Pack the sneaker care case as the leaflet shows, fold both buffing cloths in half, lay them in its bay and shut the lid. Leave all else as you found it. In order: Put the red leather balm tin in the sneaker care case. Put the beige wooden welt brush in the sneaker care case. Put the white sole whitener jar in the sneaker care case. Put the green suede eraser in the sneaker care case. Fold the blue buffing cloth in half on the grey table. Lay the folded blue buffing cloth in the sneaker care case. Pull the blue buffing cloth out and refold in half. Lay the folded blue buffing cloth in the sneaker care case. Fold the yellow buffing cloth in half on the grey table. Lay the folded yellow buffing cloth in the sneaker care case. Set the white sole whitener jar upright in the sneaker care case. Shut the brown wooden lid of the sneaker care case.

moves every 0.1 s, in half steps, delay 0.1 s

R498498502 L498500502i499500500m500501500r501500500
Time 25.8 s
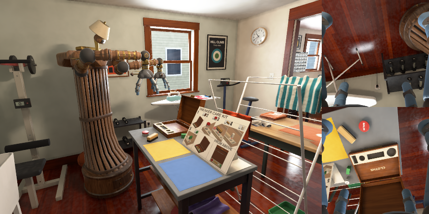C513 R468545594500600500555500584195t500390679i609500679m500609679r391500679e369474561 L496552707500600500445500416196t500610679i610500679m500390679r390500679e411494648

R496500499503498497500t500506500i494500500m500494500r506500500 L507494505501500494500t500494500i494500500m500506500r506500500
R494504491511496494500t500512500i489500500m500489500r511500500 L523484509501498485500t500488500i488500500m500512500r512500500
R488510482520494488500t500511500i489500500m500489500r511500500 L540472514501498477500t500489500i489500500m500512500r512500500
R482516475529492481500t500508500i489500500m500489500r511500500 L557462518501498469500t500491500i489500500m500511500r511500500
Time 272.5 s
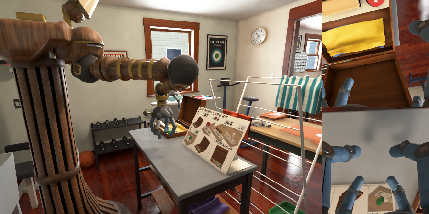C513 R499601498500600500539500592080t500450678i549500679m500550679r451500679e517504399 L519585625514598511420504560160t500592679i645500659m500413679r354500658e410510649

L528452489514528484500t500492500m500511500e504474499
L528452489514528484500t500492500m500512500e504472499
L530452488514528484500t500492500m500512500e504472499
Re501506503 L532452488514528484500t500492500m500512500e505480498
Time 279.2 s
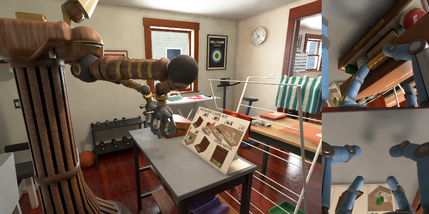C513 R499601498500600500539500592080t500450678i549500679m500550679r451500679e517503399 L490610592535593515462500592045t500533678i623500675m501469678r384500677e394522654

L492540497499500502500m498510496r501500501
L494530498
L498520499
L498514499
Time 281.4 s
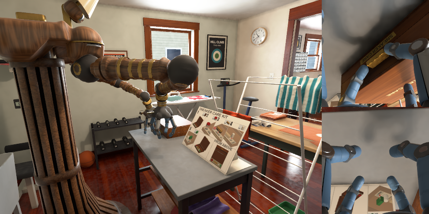C513 R499601498500600500539500592080t500450678i549500679m500550679r451500679e517503399 L487617591533593514462500592057t500540679i626500672m500463679r379500675e393526654

L446444508i513500490r485500490
L435444515i510500492r488500491
L429446519i507500494r489500491
L431450520r492500493
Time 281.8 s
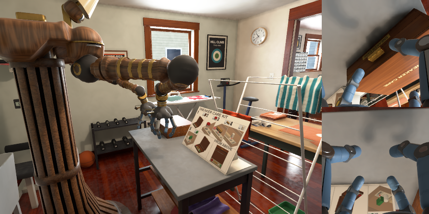C513 R499601498500600500539500592080t500450678i549500679m500550679r451500679e517503399 L476605593534593514462500592079t500550679i643500660m500451679r361500663e381518659

L437454515i502500498
L451464512
L467476509i501500499
L483488505
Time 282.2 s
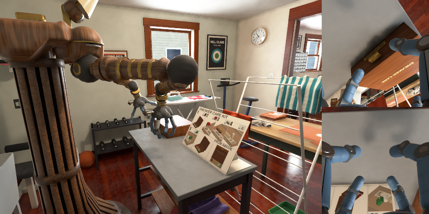C513 R499600498500600500539500592080t500450678i549500679m500550679r451500679e517504399 L463596596534593514462500592080t500550679i645500658m500451679r354500658e369512662

L494496500
hold
hold
hold
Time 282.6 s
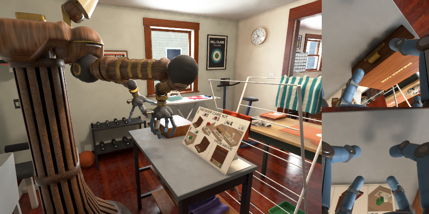C513 R499601498500600500539500592080t500450678i549500679m500550679r451500679e517503399 L462596597533593514462500592080t500550679i646500658m500451679r354500658e369512662

hold
L499498497
hold
hold
hold
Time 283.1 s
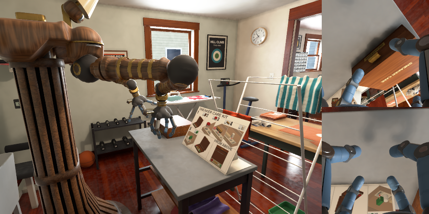C513 R499601498500600500539500592080t500450678i549500679m500550679r451500679e517503399 L462596596533593514462500592080t500550679i646500658m500451679r354500658e369512662

hold
hold
hold
hold
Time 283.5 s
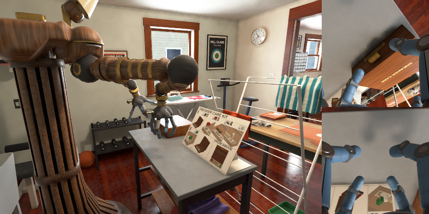C513 R499601498500600500539500592080t500450678i549500679m500550679r451500679e517503399 L462596596533593514462500592080t500550679i646500658m500451679r354500658e369512662

hold
hold
